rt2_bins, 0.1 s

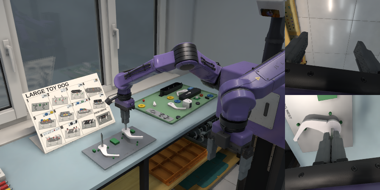R 431 -472 824, 0 0 -100, 16 -99 0, 6. L 492 151 987, 0 0 -100, 0 100 0, 94. Base. Camera 1026 476 1461, -54 -73 -41, -80 60 -1

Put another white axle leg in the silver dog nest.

0 129 128 127 129 128 126 254 128 128 128 128 128 128 0 128 128 128
